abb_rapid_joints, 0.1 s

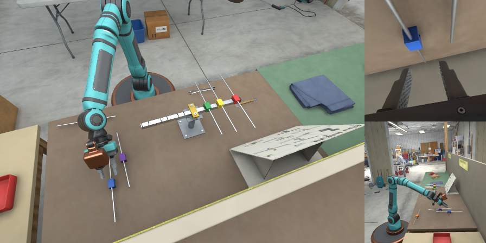R joints 30 5 106 42 25 -53, 784 -336 83, 78 -11 -62, 14 99 1, 43. Camera 1066 -164 788, -46 25 -85, 44 90 3
MoveAbsJ [29.6,5.3,105.5,42.5,25.3,-52.9], vmax, fine, tool0;
g_MoveTo 42.7;

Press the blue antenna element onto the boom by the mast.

MoveAbsJ [30.1,7.4,106.0,46.1,23.4,-57.4], vmax, fine, tool0;
